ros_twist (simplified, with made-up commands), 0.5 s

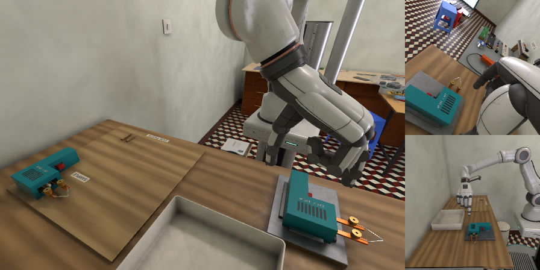R 578 182 194, -2 0 -100, -15 99 1, 76, tips 21 0 176, 22 133 178, 9 62 105, -14 57 94, -30 55 84. Base. Camera 925 174 433, -71 -48 -51, -57 82 0

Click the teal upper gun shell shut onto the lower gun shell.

finished: true
